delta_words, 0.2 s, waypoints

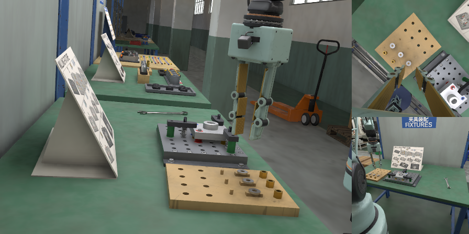R 196 222 974, 0 100 1, -69 -1 72, 40. Camera 351, 2 22 98, 99 -10 0

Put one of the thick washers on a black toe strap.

R right 2 down 2 near 30 tipnear 1 cw 9
